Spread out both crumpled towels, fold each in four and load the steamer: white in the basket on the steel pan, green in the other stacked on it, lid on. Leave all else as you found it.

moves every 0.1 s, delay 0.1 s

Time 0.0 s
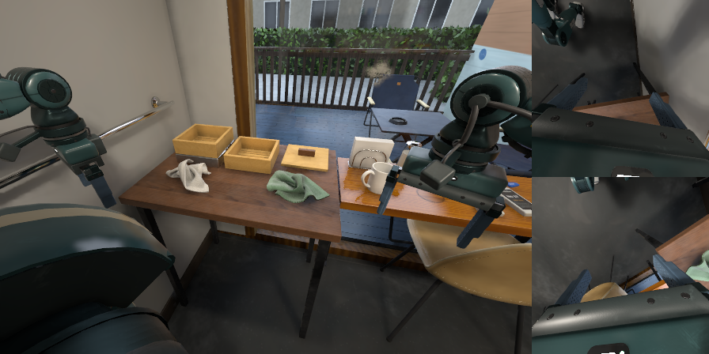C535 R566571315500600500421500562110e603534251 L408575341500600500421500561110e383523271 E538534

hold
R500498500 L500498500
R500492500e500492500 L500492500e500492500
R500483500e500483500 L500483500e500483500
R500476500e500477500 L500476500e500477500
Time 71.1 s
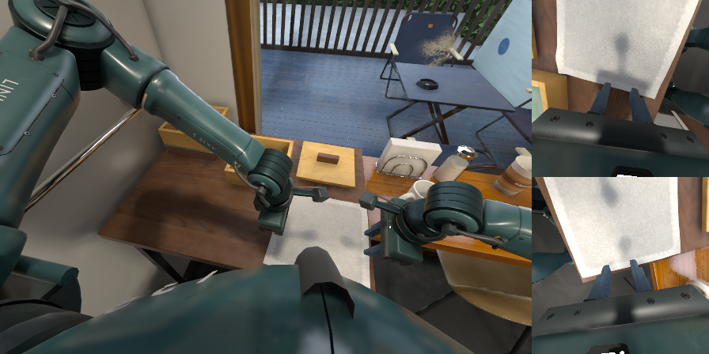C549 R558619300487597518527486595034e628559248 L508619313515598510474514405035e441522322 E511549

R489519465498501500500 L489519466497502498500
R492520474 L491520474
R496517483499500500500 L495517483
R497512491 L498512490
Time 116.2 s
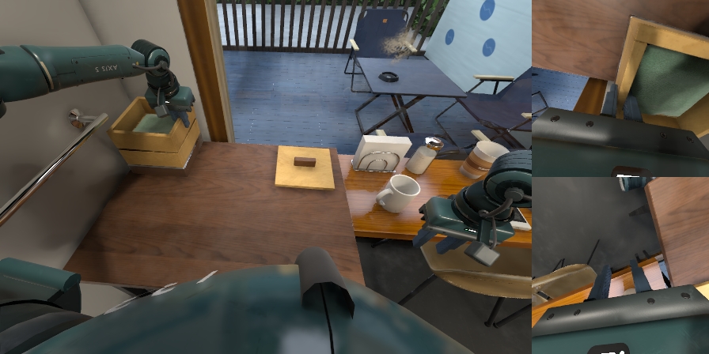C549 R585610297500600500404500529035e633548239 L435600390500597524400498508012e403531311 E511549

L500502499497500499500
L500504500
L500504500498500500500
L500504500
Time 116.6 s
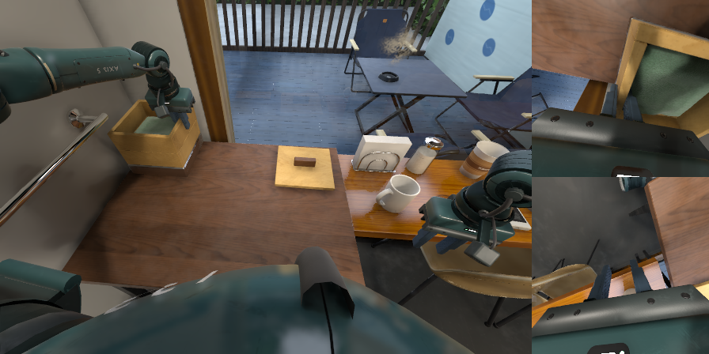C549 R585610297500600500404500529035e633548239 L435601390501598521400500508012e404532311 E511549

L500505500
hold
L500500500
hold
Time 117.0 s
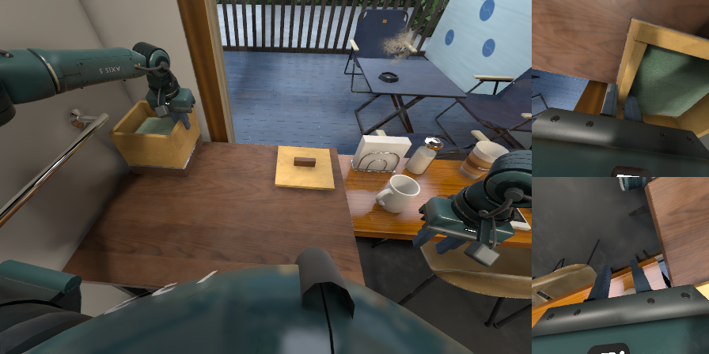C549 R585610297500600500404500529035e633548239 L435601390501598521400500508012e405532312 E511549

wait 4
L500499500
hold
hold
hold
L500499500500500501514
L500500500500500500500
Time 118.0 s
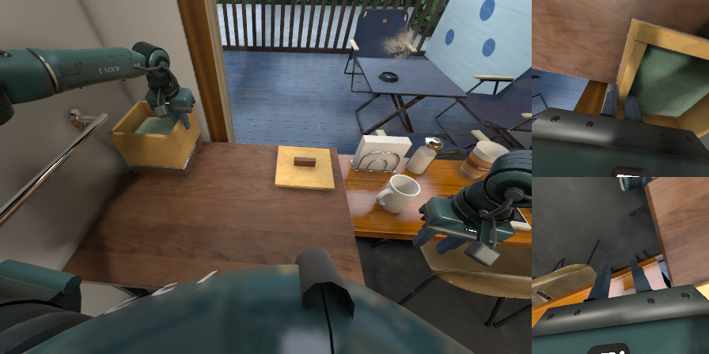C549 R585610297500600500404500529035e633548239 L435601390501598521400500508012e404532312 E511549

hold
hold
hold
L500496499
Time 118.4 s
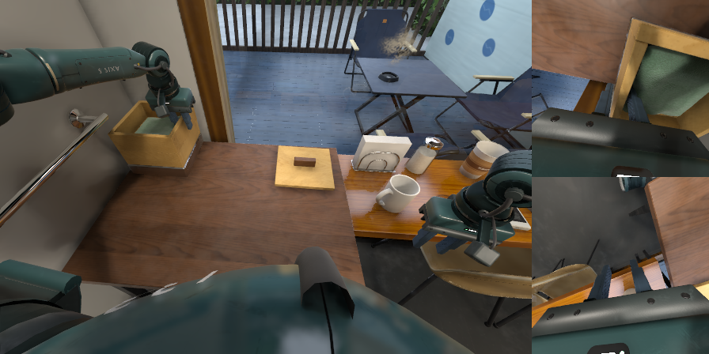C549 R585610297500600500404500529035e633548239 L435601390501598521400500508026e404532312 E511549

L499489497
L503479495
L511470492500500500540
L526474490500500500540
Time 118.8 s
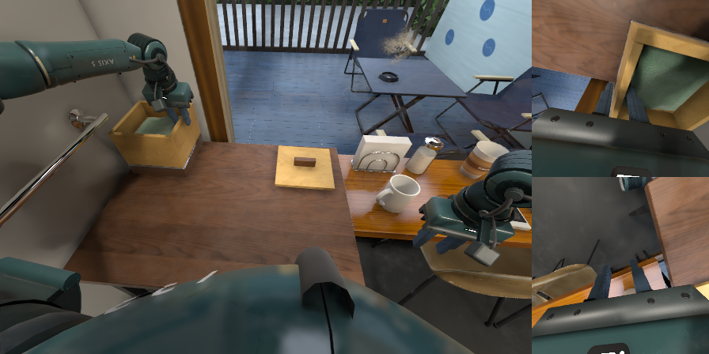C549 R585610297500600500404500529035e633548239 L437593388501598521400500508030e403528310 E511549

L542485491500500500540
L553496492500500500540
L556501492500500500540
L554505492500500500537e529495513
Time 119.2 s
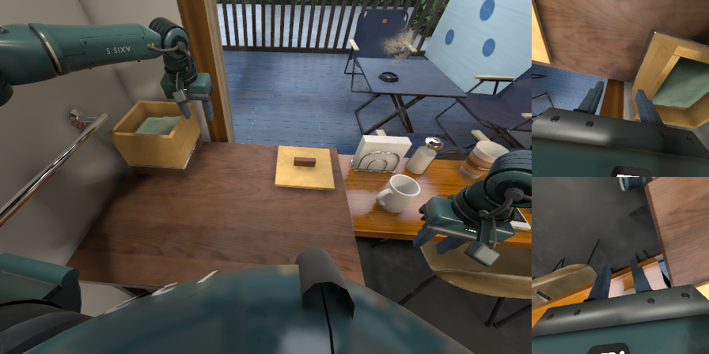C549 R585610297500600500404500529035e633548239 L456590385501598522400500508066e410526314 E511549

L554508492
L554511492500501499500
L553515491
L552516492
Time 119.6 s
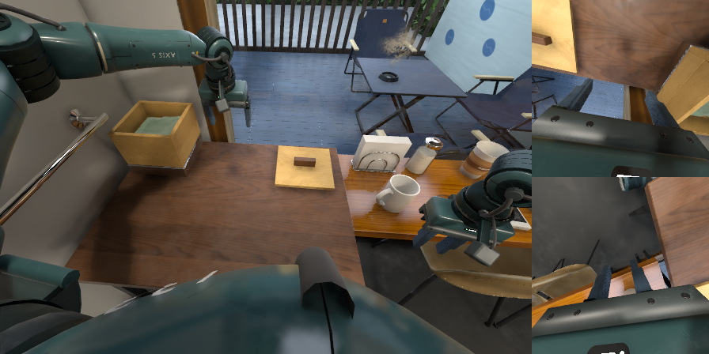C549 R585610297500600500404500529035e633548239 L479594382502598522400500509094e424526320 E511549

L553516492
L553517492
L552519492
L550520492501501499500
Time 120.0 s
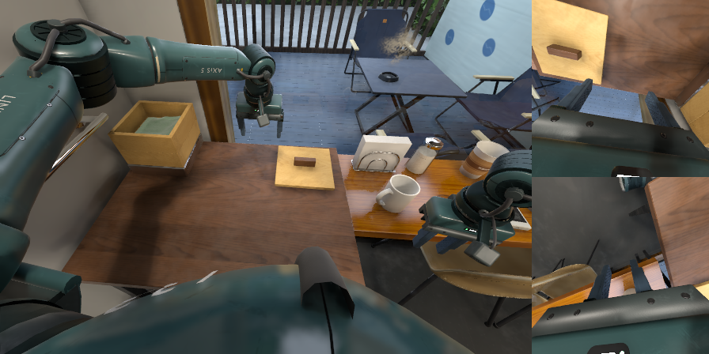C549 R585610297500600500404500529035e633548239 L501601378502598521400500509094e441531323 E511549

L550522492
L546521493
L541519494
L534517495
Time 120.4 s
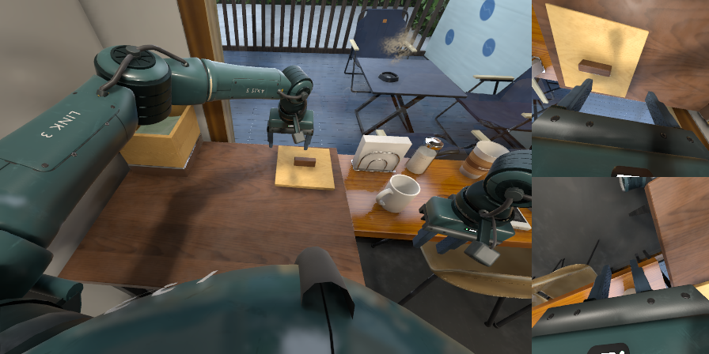C549 R585610297500600500404500529035e633548239 L520610376502598522400500509094e459538322 E511549

L531517495
L525514497
L517509498
L509505499
